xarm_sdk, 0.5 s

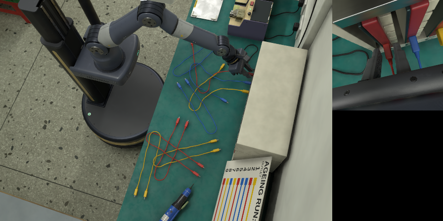R 750 72 831, 62 -2 -78, -1 -100 1, 24. Base. Camera 754 -694 2248, -21 32 -92, 95 30 -11
arm.set_servo_cartesian([750.3, 71.8, 830.8, 179.3, -38.6, -0.4])
arm.set_gripper_position(184)
base.move(0.0, 0.0, 0.0)

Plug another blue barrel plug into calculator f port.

arm.set_servo_cartesian([720.6, 82.8, 852.3, 179.6, -38.0, 3.8])
